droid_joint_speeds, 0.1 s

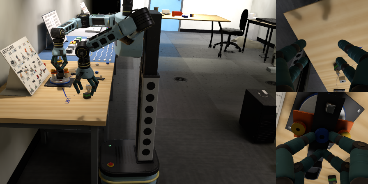R joints 88 20 -97 87 -88 79 39, 473 -21 109, -4 7 -100, -89 -46 0, 18, tips 18 -17 130, 19 17 131, -19 5 130, -19 -5 130. L joints 31 121 -55 123 115 -62 162, 280 438 136, -6 -17 -98, 94 -34 0, 54, tips 19 35 131, 19 -35 131, -19 -35 131, -19 35 131. Torso joints 700. Base. Camera 201 1788 674, -12 -92 -37, -99 11 6

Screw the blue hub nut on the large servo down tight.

[0.00, -0.01, 0.00, -0.02, -0.05, -0.04, 0.84, 0.97, 0.000, 0.000, 0.000, 0.000, 0.000, 0.000, 0.000, 0.000, 0.000, 0.000, 0.000, 0.000, 0.00, 0.00, 0.00, 0.00, 0.00, 0.00, 0.00, 0.51, 0.000, 0.000, 0.000, 0.000, 0.000, 0.000, 0.000, 0.000, 0.000, 0.000, 0.000, 0.000, 0.000, 0.000, 0.000, 0.00]
